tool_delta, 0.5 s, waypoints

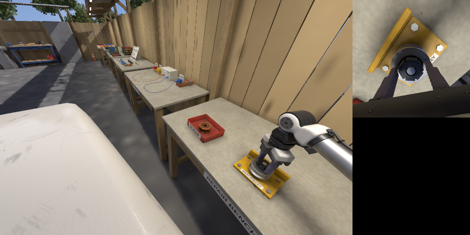R 373 449 286, 1 100 -1, -16 -1 -99, 56. Base. Camera 537, 0 59 81, 100 0 0

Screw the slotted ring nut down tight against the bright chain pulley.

R500500499501500377500 B500500500
